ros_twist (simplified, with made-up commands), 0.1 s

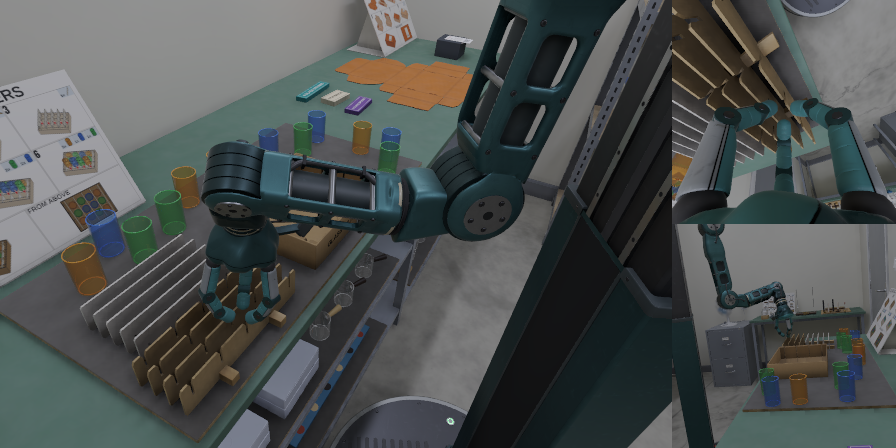R 391 15 90, 8 16 -98, -8 99 15, 19, tips 0 -18 153, 15 9 152, -15 9 152. Base. Camera 259 427 569, 1 -79 -61, -100 -5 5

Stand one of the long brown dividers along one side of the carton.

twist: {linear: {x: 0.000, y: 0.000, z: -0.072}, angular: {x: 0.00, y: 0.00, z: 0.00}}
gripper: {position: 0.019}
thumb: {thumb_x: 0.000, thumb_y: 0.000, thumb_z: 0.000}
index: {index_x: 0.000, index_y: 0.000, index_z: 0.000}
middle: {middle_x: 0.000, middle_y: 0.000, middle_z: 0.000}
cmd_vel: {linear: {x: 0.000, y: 0.000}, angular: {z: 0.00}}
